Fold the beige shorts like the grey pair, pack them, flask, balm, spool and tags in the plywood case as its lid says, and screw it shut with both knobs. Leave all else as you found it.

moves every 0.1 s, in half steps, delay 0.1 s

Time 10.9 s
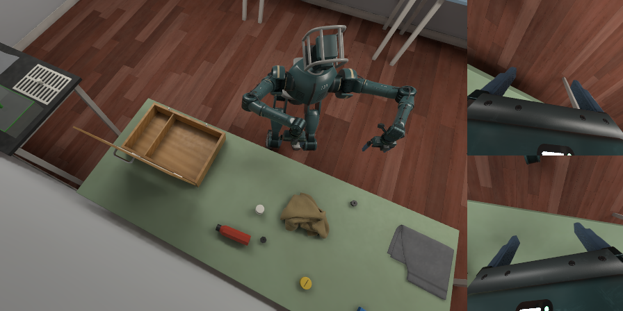C566 R577823412500600500600500494110e517779457 L699829406500600500600500493110e735784471

hold
B501501499
B503504498
B507508495
B511511493
B514515490
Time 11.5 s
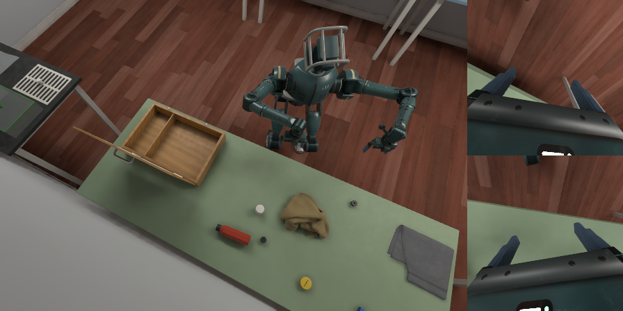C566 R578823409500600500600500492110e519779455 L700829402500600500600500492110e738784466

B517519488
B520522486
B523524484
B525527482
B528530481
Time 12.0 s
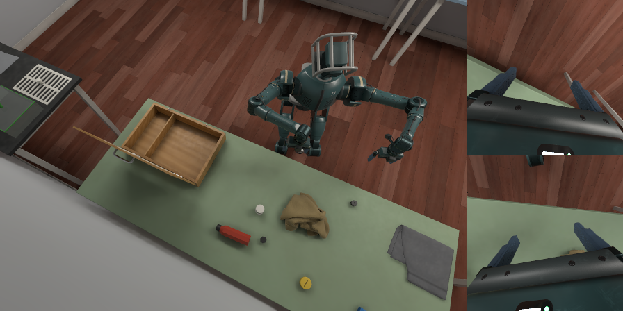C566 R583823399500600500599500487110e527779448 L704829385500600500599500486110e745784447

B530532479
B531533478
B533535477
B534536476
B535537476
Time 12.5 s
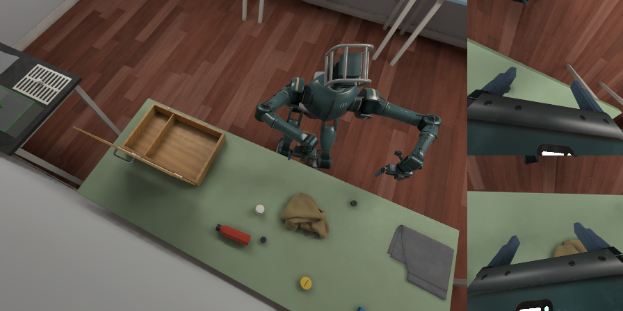C566 R589823383500600500598500478110e537779437 L709829359500600500598500478110e755784417

B535537476
B535537476
B534536476
B534536476
B533535477
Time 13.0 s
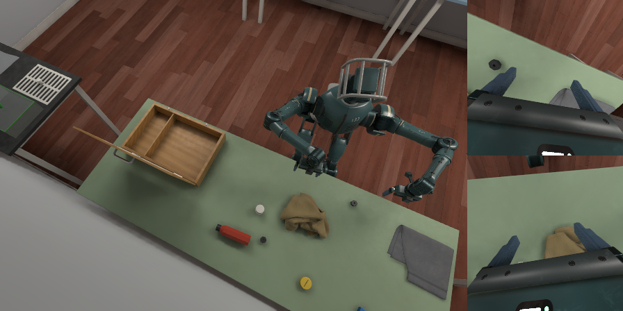C566 R595823366500600500595500469110e548779424 L712829330500600500595500469110e763784383

B531533478
B529531479
B528530481
B526527483
B523524484
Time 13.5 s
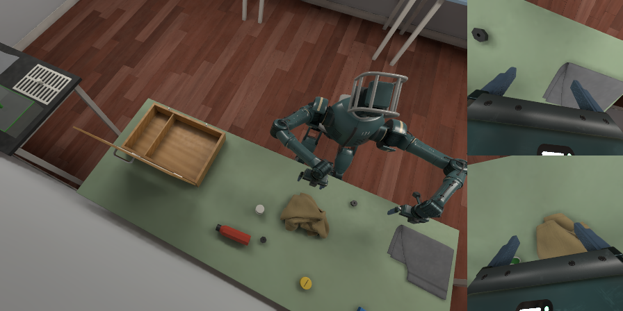C566 R598823350500600500592500462110e556779412 L712830305500600500592500462110e767784355

B519521486
B516518488
B513515490
B510512493
B507508495
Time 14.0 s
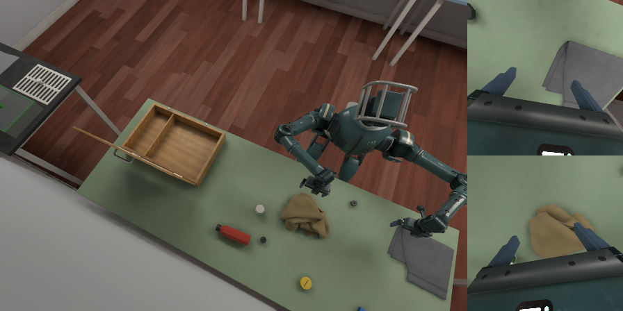C566 R599823342500600500591500458110e560779405 L711829292500600500591500458110e769784339

hold
hold
hold
hold
hold
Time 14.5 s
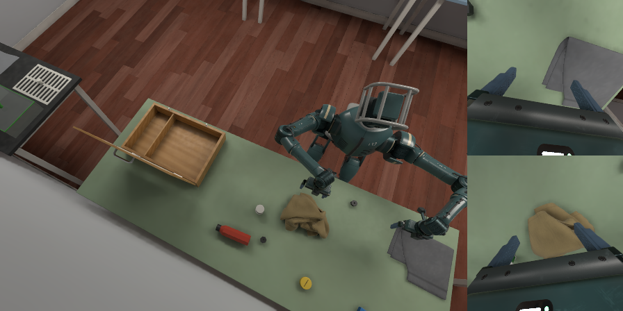C566 R599823341500600500591500458110e560779405 L711829291500600500590500457110e769784338

hold
R518500497500498500500
R537500492500496500493
R560502490500494500500
R577504486500492500491
R588504485500490500500
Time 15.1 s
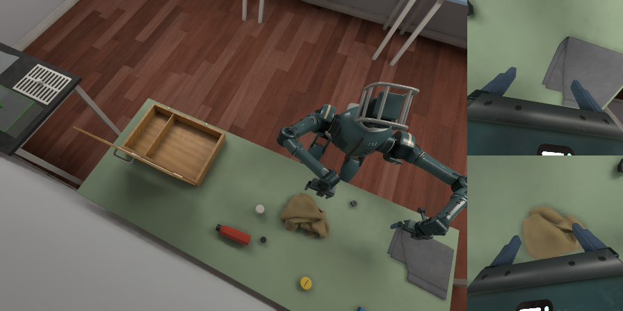C566 R612823339500600500592500462098e566779398 L711829291500600500590500457110e769784338

R590506487500490500494
R588510487500490500500e552490459
R586512488500490500495
R581512491500490500500
R577516493499490498495
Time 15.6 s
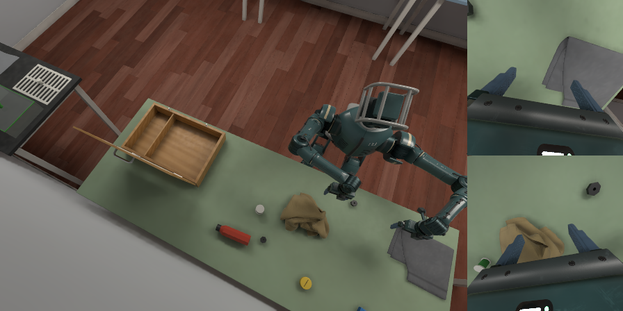C566 R634826336500600501595500470087e580777386 L711829291500600500590500457110e769785338

R575518493497488499500
R573520494500488500495
R570520495500490500500
R565524494500490500496
R560534496499490498500
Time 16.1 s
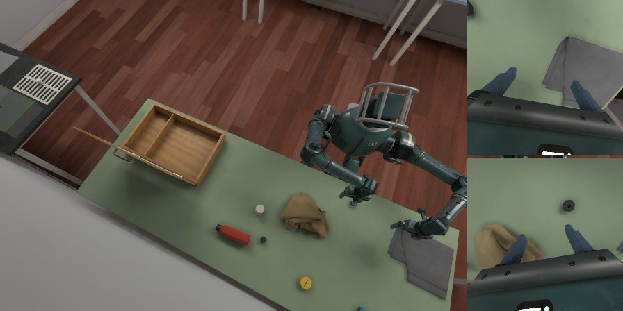C566 R654831334500600500598500480074e595779378 L711829291500600500590500457110e769785338

R556546499499490498496
R551556503500490500500
R544560505498492501500e533520484
R533550504500494500500
R522534504500496500500
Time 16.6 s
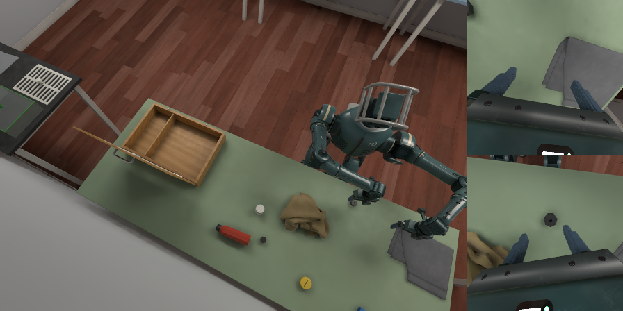C566 R668845335500600500599500488069e604785373 L711829291500600500590500457110e769784338

R511518501
R503506501
hold
hold
R500508500500498500497
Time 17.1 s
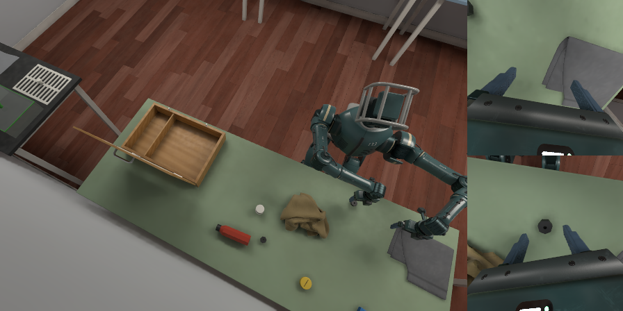C566 R670848335500600500599500490069e605787373 L711829291500600500590500457110e769784338

R500518500500498500492
R499528498
R499534498500500500496
R499538498
R500538500
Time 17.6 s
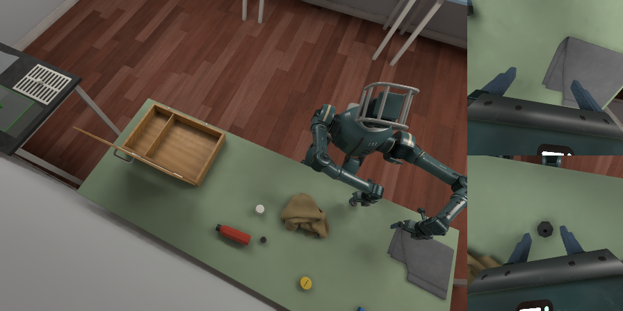C566 R670855335500600500600500490057e605791372 L711829291500600500590500457110e769784338

R500530500
R499520498
R500512500
R500504500499502498497
hold
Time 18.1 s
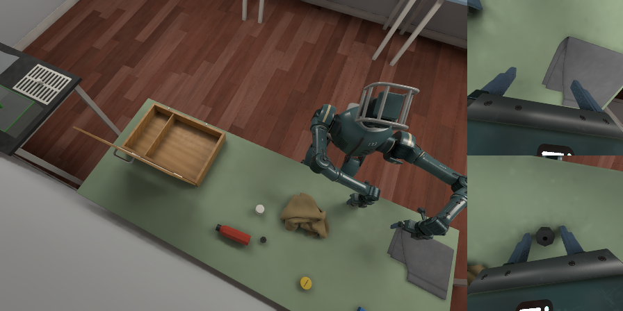C566 R670861335500600500600500490057e605793371 L711829291500600500590500457110e769784338

R499498498500500500500
hold
hold
hold
R500500500500500500494
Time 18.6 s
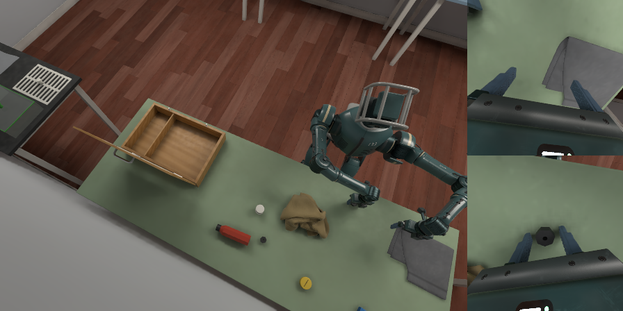C566 R670861335500600500599500490054e605793371 L711829291500600500590500457110e769784338

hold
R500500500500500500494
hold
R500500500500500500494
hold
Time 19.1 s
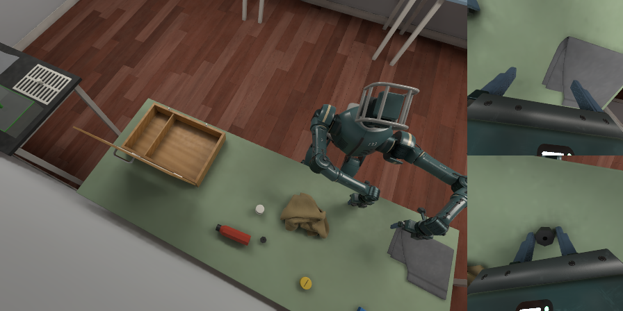C566 R670861335500600500599500490037e605793371 L711829291500600500590500457110e769784338

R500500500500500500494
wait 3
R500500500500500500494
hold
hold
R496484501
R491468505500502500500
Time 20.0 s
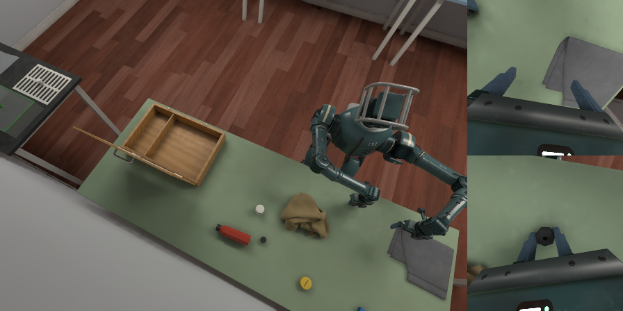C566 R669860335500600500599500490034e604793371 L711829291500600500590500457110e769784338

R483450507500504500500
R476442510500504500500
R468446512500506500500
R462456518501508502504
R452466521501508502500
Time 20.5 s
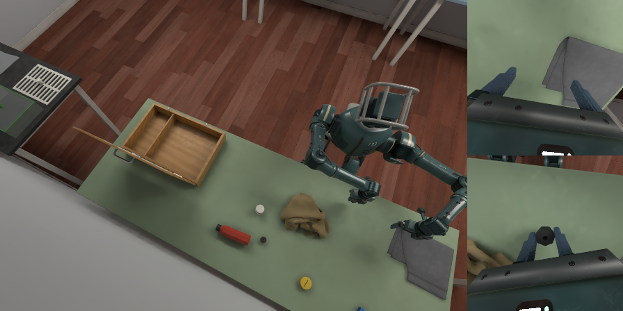C566 R662846338500600500599500485034e597785375 L711829291500600500590500457110e769784338

R445470526500508500500
R439472527500510500500e442476535
R432476530500510500500
R425480534502510499500
R422484537502508499500
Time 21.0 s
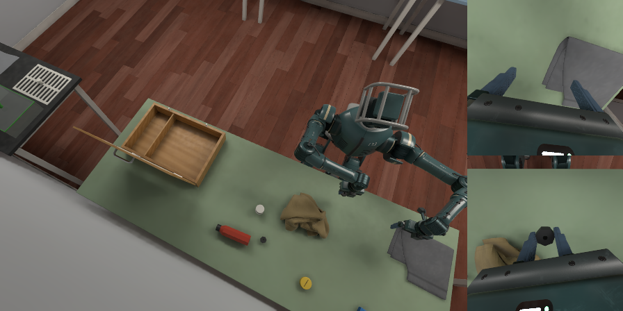C566 R644839346500600499597499476034e580780385 L711829291500600500590500457110e769785338

R420488538501508502500
R423492537501508502500
R436496530500506500500e452498548
R455498523502504499500
R476500512
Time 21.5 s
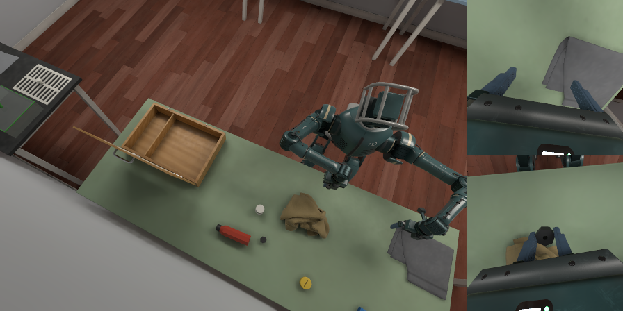C566 R626837355500600500595499470034e564780399 L711829291500600500590500457110e769784338

hold
R500500500501500502500
hold
R498500501
R485500507500502500500
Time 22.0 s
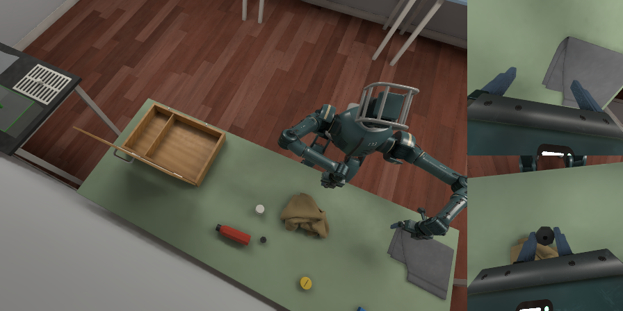C566 R625837355500600500595500470034e564780399 L711829291500600500590500457110e769784338

R469500514500504500500
R447500525500504500500
R431500534500506500500
R422502539500508500500
R416502541500508500500e457512583
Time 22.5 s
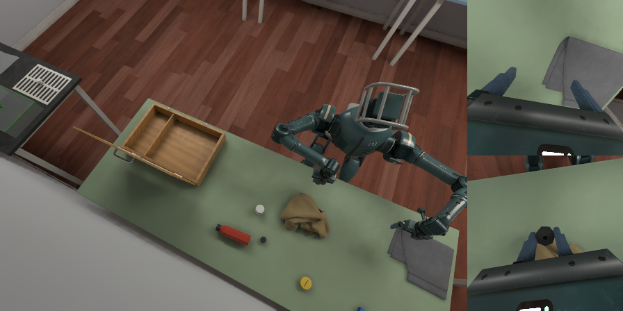C566 R610837362500600500594500465034e554784413 L711829291500600500590500457110e769784338

R416502539500508500500
R418500540500510500500
R418502540501510502500
R418502538501508502500
R420504538500508500500
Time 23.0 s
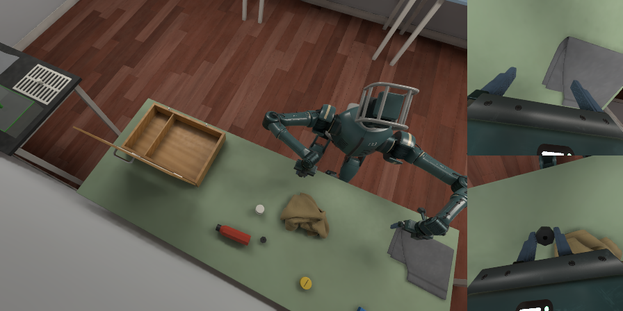C566 R586837373500600500590500457034e545790436 L711829291500600500590500457110e769785338

R422504537500508500500
R423504537501508502500
R423504537501510502500e499518565
R423504537500510500500e503518562
R425504536500508500500e505518555
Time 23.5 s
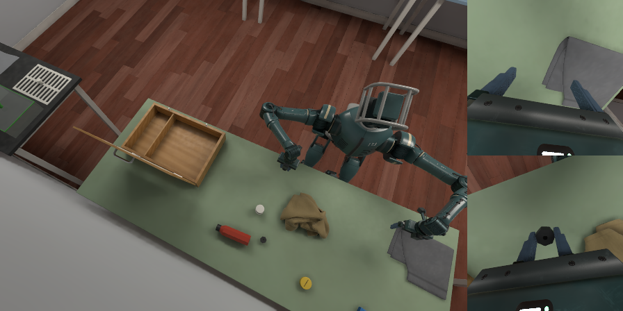C566 R565839384500600499586499450034e544797456 L711829291500600500590500457110e769785338

R427506535501508502500
R427508533501508502500
R429508533500510500500
R429508533500510500500
R431508534500508500500
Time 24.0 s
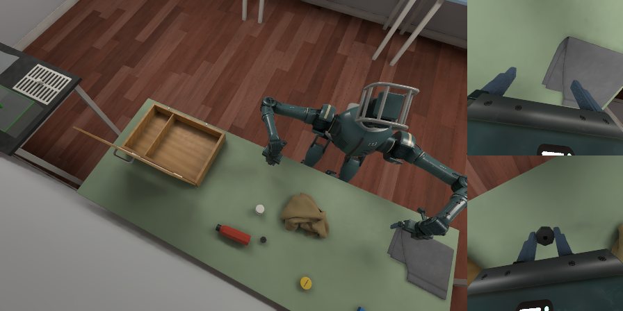C566 R545841393500600499582499443034e546802467 L711829291500600500590500457110e769784338

R431508534501508502500
R430510532501508502500
R432510532500508500500
R432510532500510500500
R432512532501510502500
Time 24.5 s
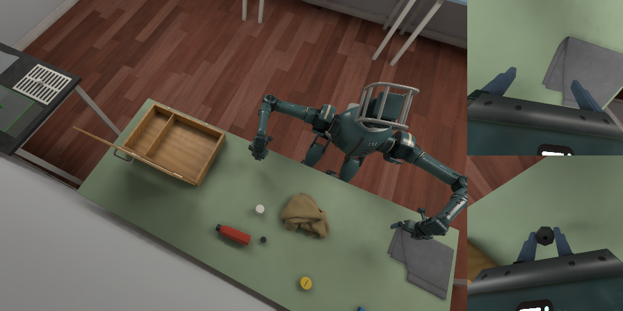C566 R526843403500600499577499436034e548805473 L711829291500600500590500457110e769784338

R434524531501510502500
R438536530500510500500
R443546526500508500500
R448550522500508500500
R461542516
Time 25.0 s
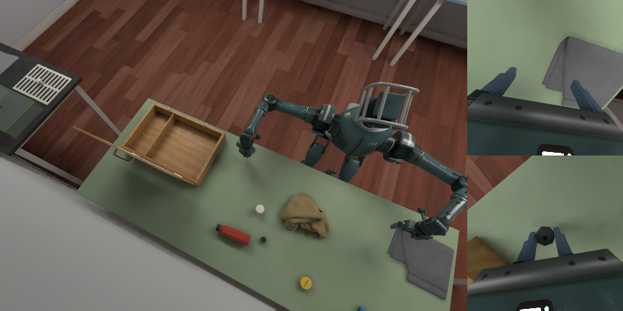C566 R509854411500600500571500430034e548806475 L711829291500600500590500457110e769784338

R474530512499504503500
R487514506
R496504501500502500500
hold
R500498500
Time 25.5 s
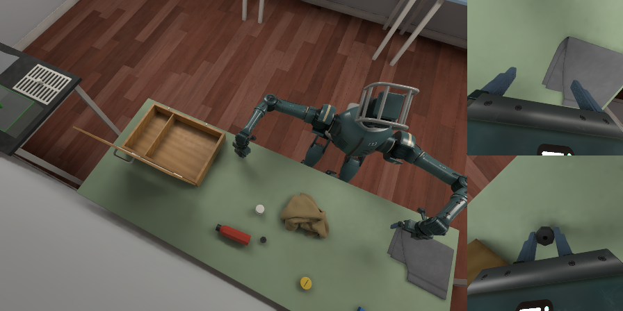C566 R506858412500600500570500428034e548806475 L711829291500600500590500457110e769784338

hold
R500502500
R500506500
R500508500
R500508500
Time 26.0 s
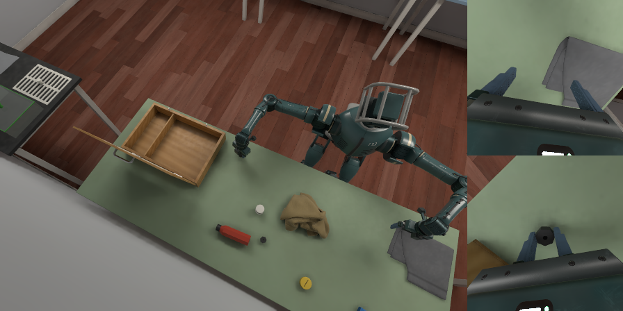C566 R506859412500600499570500428034e548806475 L711829291500600500590500457110e769784338

R500508500
R502508499
R502508499
R501508502
R500500500
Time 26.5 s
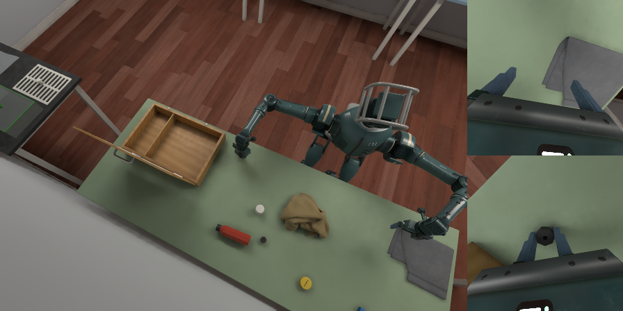C566 R506860412500600499570500428034e548806475 L711829291500600500590500457110e769784338

hold
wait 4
R498500501500500500521
hold
hold
hold
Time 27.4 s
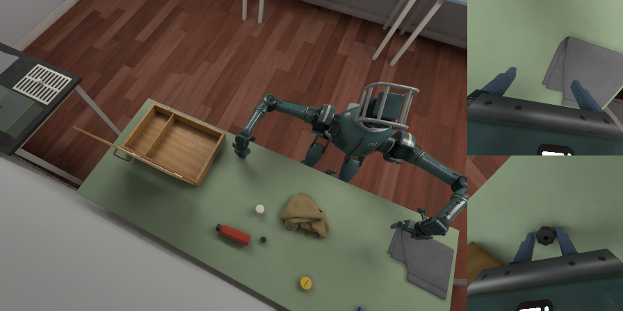C566 R506860412500600500570500428055e548806475 L711829291500600500590500457110e769784338

hold
hold
R500482500500502500500
R502462499500506500500
R503444495500510500500
R505434490500512500500
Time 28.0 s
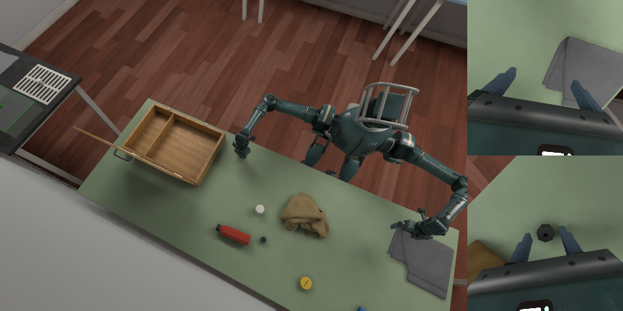C566 R506855412500600500567500426055e548806474 L711829291500600500590500457110e769784338

R510440480500516500500
R516454472498520501500
R525462459498522501500
R535466445497524499500
R544470434496524499500
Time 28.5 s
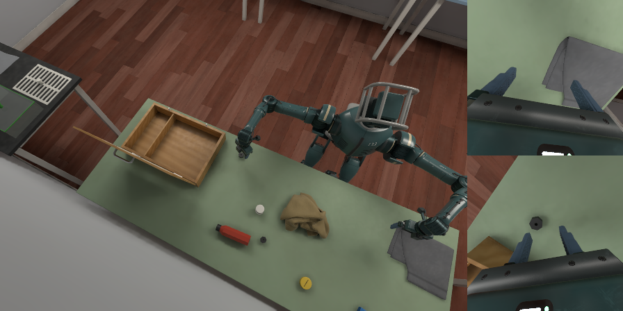C566 R511841404499600498553499415055e546803468 L711829291500600500590500457110e769784338

R550474426496522501500
R556476418496522501500
R560480412496524501500e493474444
R560482412496524499500e494476441
R559482413494522500500e496478432
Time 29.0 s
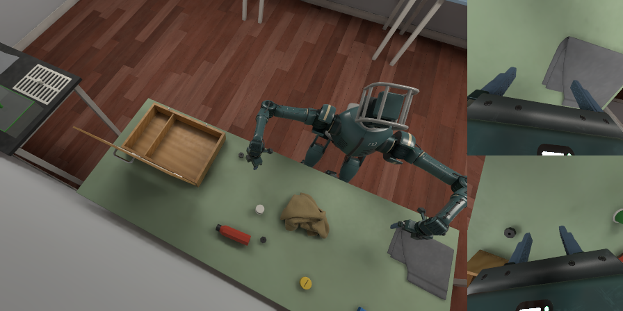C566 R525834382497600495533496406055e543798454 L711830291500600500590500457110e769785338

R557492413496522499500
R553494416496524501500
R551494421496524499500
R548496424493524498500
R546496425493526498500
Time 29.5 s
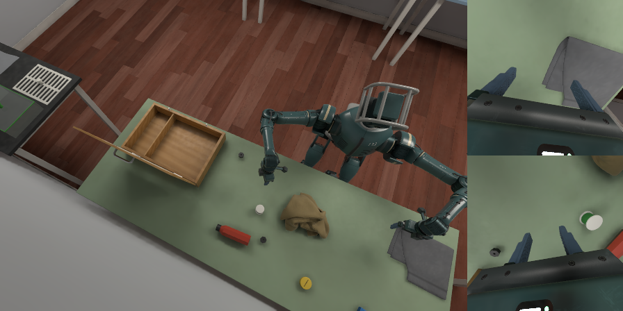C566 R541832359496600492512492401055e544793435 L711829291500600500590500457110e769784338

R545496423496526499500
R545498423496526499500
R545498423495524497500e525482433
R546498425493524498500e528484435
R545496423494526500500
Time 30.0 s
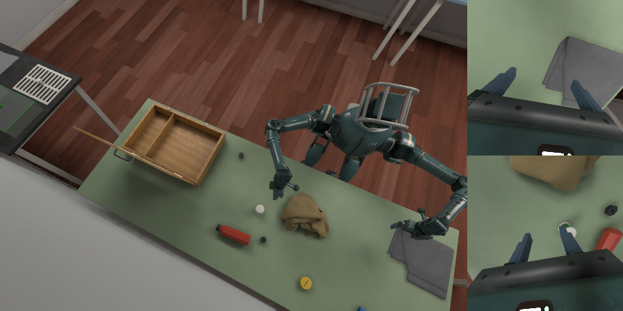C566 R554831335495599488485487402055e551790416 L711829291500600500590500457110e769784338

R544498421496526499500
R545500423496524499500
R542500428494522500500
R538498434493522498500
R529498447496516499500
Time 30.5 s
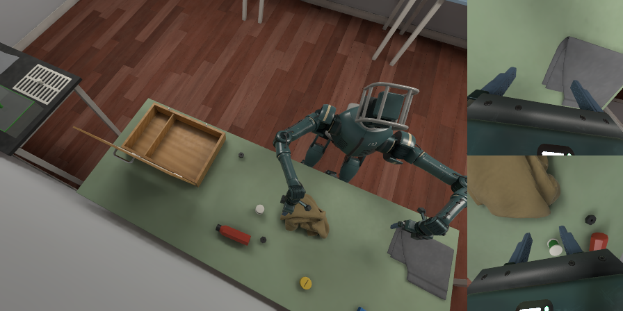C566 R566831315493599485462484409055e563788397 L711829291500600500590500457110e769784338

R520500462497510499500
R509500482498506501500
R503500495
R500500500500500500500
hold
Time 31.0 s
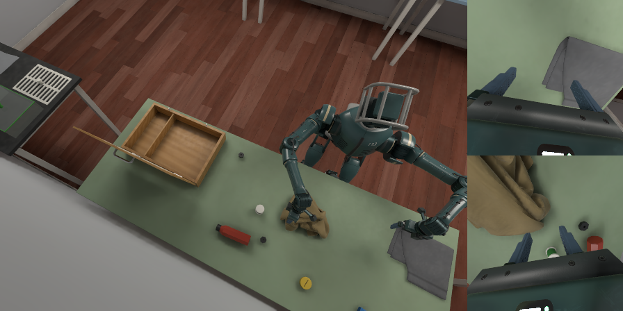C566 R569831310492598484457483411055e567788393 L711829291500600500590500457110e769784338

R500500500
B501500500
B509500499
B522500497
B530500496
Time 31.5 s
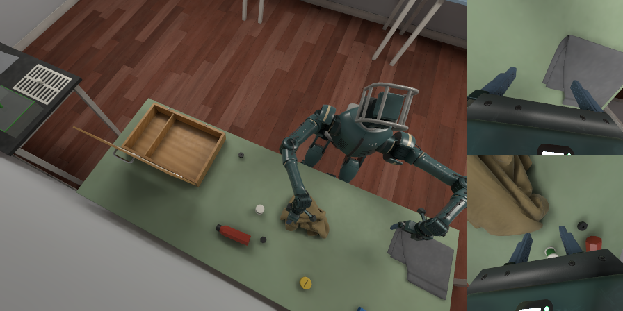C566 R567830307492598484457483411055e565788389 L709829288500600500590500457110e767784334

B527499496
B515499498
hold
hold
hold
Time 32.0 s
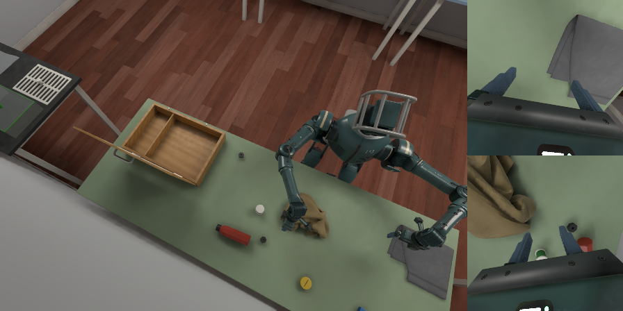C566 R563830301492599485457483412055e561788383 L704829280500600500590500456110e762784327

hold
hold
hold
R508508498502504499500
R517518495505508496497
R527532494509510495500
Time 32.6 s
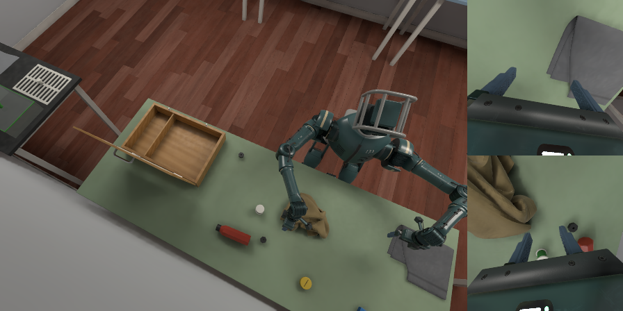C566 R564832301493599486455484412055e563789382 L704829281500600500590500456110e763784327

R531542492510514493500
R531550492512518492500
R527554494514518491500
R521554493510516493500
R513550496507514496497
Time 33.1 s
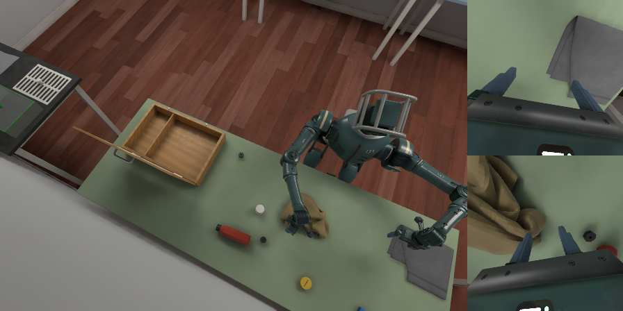C566 R572846298499600498440498420052e569796375 L705829280500600500590500456110e763784327

R508540498503510497500
R504528499502506499500
R502514499
hold
hold
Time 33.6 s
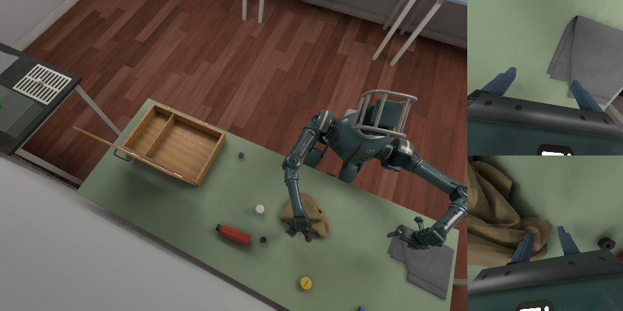C566 R573852298500600501436500423049e571799373 L704829281500600500590500456110e763784327

hold
R498502501
R498506501
R500512500
R499514498
R499512498
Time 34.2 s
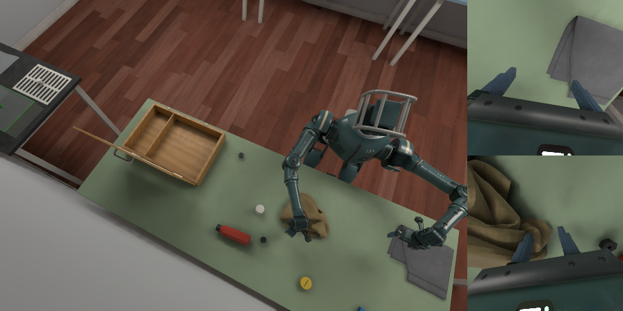C566 R573854298500600501436500423049e571800373 L704829281500600500590500456110e763784327

R500510500
R500512500
R498512501
R500512500
R500512500
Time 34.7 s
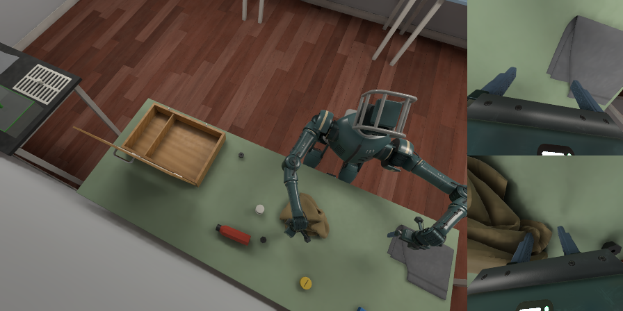C566 R573857298500600501436500423049e570801373 L704829281500600500590500456110e763784327

R500514500
R499514498
R499512498
R500514500
R498514501
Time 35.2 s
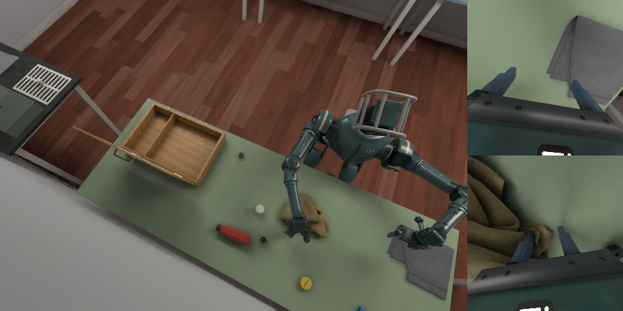C566 R573860298500600501436500423049e570803373 L705829281500600500590500456110e763784327

R498512501
R500500500
hold
hold
hold
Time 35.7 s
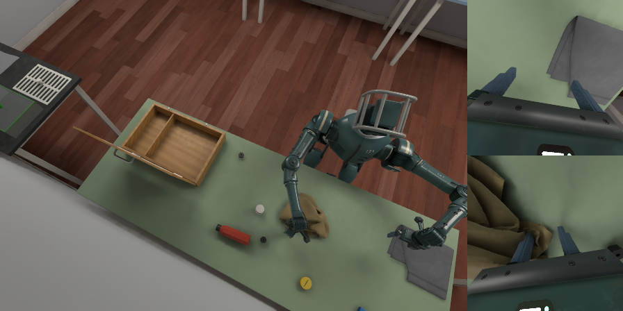C566 R573860298500600501436501423049e570803373 L704829281500600500590500456110e763785327

hold
hold
hold
hold
hold
R499504498500500500460
